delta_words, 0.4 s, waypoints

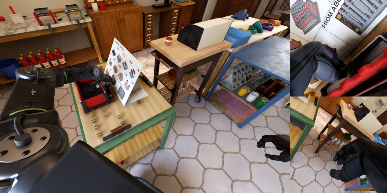R 414 427 125, -1 99 11, -10 -11 99, 18, tips 13 24 104, 20 55 106, 6 55 106, -8 34 55, -18 33 49. L -271 586 612, -31 94 15, -79 -16 -60, 2, tips 12 -29 105, 20 -42 106, 5 -45 105, -8 -36 47, -18 -35 43. Base. Head 29 49. Camera 641, 0 75 66, 100 0 0

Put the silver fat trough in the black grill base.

R right 0t500500500m500499500r500500499l500500499 L right 0 open 16t500506499i500486499m500493500r500502504l500502503 B500500500
